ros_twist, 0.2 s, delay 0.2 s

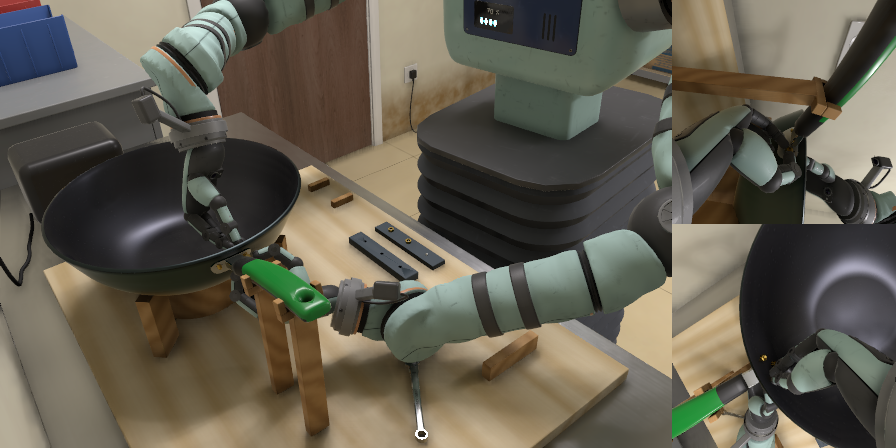R 578 -19 1017, 1 88 -47, 26 -45 -85, 0, tips 11 38 104, 18 42 105, 3 41 104. L 576 -1 1004, 15 -73 67, -86 24 46, 1, tips 15 -27 90, 16 -46 91, 6 -36 56. Base. Camera 831 484 1397, -52 -65 -56, -75 66 -7

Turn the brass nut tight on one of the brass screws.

right_twist: {linear: {x: 0.000, y: 0.000, z: 0.000}, angular: {x: 0.00, y: 0.00, z: 0.00}}
right_gripper: {position: 0.000}
right_thumb: {thumb_x: 0.000, thumb_y: 0.000, thumb_z: 0.000}
right_index: {index_x: 0.000, index_y: 0.000, index_z: 0.000}
right_middle: {middle_x: 0.000, middle_y: 0.000, middle_z: 0.000}
left_twist: {linear: {x: 0.001, y: 0.002, z: 0.001}, angular: {x: -0.19, y: 1.55, z: -0.45}}
left_gripper: {position: 0.006}
left_thumb: {thumb_x: 0.000, thumb_y: -0.005, thumb_z: -0.001}
left_index: {index_x: 0.002, index_y: -0.011, index_z: 0.000}
left_middle: {middle_x: 0.000, middle_y: 0.000, middle_z: 0.014}
cmd_vel: {linear: {x: 0.000, y: 0.000}, angular: {z: 0.00}}
